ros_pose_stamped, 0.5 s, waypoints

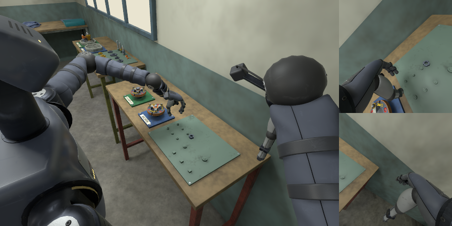R 506 -275 356, 0 0 -100, 100 0 0, 96, tips 15 -12 123, 21 106 124, 4 106 125, -13 107 122, -28 104 102. L 590 246 96, 0 0 -100, -99 15 0, 46, tips 15 -18 125, 23 -78 126, 6 -80 126, -10 -40 66, -21 -39 60. Base. Camera 131 -389 672, 45 67 -60, 83 -56 0
right_pose: {position: {x: 0.5059, y: -0.2753, z: 0.3562}, orientation: {x: -0.706, y: -0.708, z: 0.002, w: 0.001}}
right_gripper: {position: 0.0960}
right_thumb: {thumb_x: 0.0149, thumb_y: -0.0120, thumb_z: 0.1231}
right_index: {index_x: 0.0211, index_y: 0.1056, index_z: 0.1242}
right_middle: {middle_x: 0.0039, middle_y: 0.1063, middle_z: 0.1253}
right_ring: {ring_x: -0.0125, ring_y: 0.1067, ring_z: 0.1216}
right_little: {little_x: -0.0281, little_y: 0.1044, little_z: 0.1022}
left_pose: {position: {x: 0.5903, y: 0.2457, z: 0.0960}, orientation: {x: -0.653, y: 0.757, z: 0.000, w: 0.000}}
left_gripper: {position: 0.0456}
left_thumb: {thumb_x: 0.0153, thumb_y: -0.0182, thumb_z: 0.1247}
left_index: {index_x: 0.0234, index_y: -0.0778, index_z: 0.1258}
left_middle: {middle_x: 0.0062, middle_y: -0.0799, middle_z: 0.1257}
left_ring: {ring_x: -0.0100, ring_y: -0.0402, ring_z: 0.0662}
left_little: {little_x: -0.0212, little_y: -0.0389, little_z: 0.0599}
base: {forward: 0.0000, left: 0.0000, turn_left: 0.000}

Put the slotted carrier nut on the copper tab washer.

right_pose: {position: {x: 0.5054, y: -0.2751, z: 0.3560}, orientation: {x: -0.706, y: -0.708, z: 0.002, w: 0.001}}
left_pose: {position: {x: 0.6026, y: 0.1470, z: 0.0582}, orientation: {x: -0.605, y: 0.796, z: -0.001, w: 0.001}}
left_gripper: {position: 0.0359}
left_thumb: {thumb_x: 0.0153, thumb_y: -0.0203, thumb_z: 0.1246}
left_index: {index_x: 0.0234, index_y: -0.0723, index_z: 0.1256}
left_middle: {middle_x: 0.0062, middle_y: -0.0722, middle_z: 0.1247}
left_ring: {ring_x: -0.0100, ring_y: -0.0402, ring_z: 0.0652}
left_little: {little_x: -0.0213, little_y: -0.0389, little_z: 0.0588}
